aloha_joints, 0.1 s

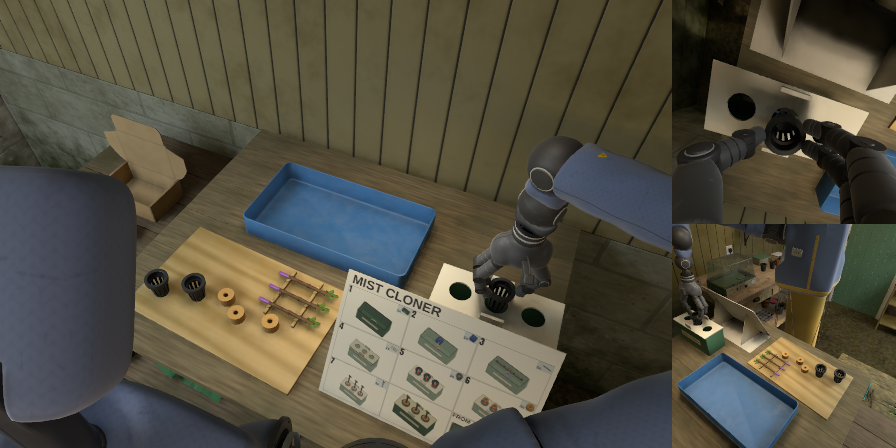R joints 123 66 -129 120 -74 4 51, 630 -457 201, 6 1 -100, 0 100 1, 46, tips 0 -35 176, 15 33 178, -15 34 178. Torso joints 792. Base. Camera -39 -230 1068, 67 13 -74, 18 -98 -1
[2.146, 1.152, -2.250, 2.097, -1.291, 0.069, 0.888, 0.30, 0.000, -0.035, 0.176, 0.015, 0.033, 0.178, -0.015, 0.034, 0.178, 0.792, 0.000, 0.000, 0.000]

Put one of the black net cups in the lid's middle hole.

[2.111, 1.151, -2.252, 2.093, -1.266, 0.044, 0.885, 0.21, 0.000, -0.025, 0.174, 0.015, 0.025, 0.176, -0.015, 0.025, 0.176, 0.792, 0.000, 0.000, 0.000]
